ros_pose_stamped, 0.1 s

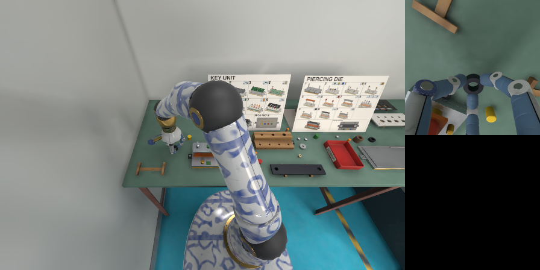R 432 288 52, 1 -1 -100, 100 3 0, 23, tips 0 -18 146, 18 11 147, -17 10 146. Base. Camera 15 151 688, 61 0 -79, 0 -100 0
pose: {position: {x: 0.4316, y: 0.2881, z: 0.0517}, orientation: {x: 0.695, y: 0.719, z: -0.001, w: 0.005}}
gripper: {position: 0.0233}
thumb: {thumb_x: 0.0000, thumb_y: -0.0183, thumb_z: 0.1463}
index: {index_x: 0.0177, index_y: 0.0105, index_z: 0.1465}
middle: {middle_x: -0.0174, middle_y: 0.0103, middle_z: 0.1461}
base: {forward: 0.0000, left: 0.0000, turn_left: 0.000}

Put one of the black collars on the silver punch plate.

pose: {position: {x: 0.4285, y: 0.2712, z: 0.0943}, orientation: {x: 0.696, y: 0.718, z: -0.003, w: 0.005}}
gripper: {position: 0.0086}
thumb: {thumb_x: 0.0000, thumb_y: -0.0073, thumb_z: 0.1411}
index: {index_x: 0.0035, index_y: 0.0018, index_z: 0.1390}
middle: {middle_x: -0.0043, middle_y: 0.0027, middle_z: 0.1396}
base: {forward: 0.0000, left: -0.0001, turn_left: 0.000}
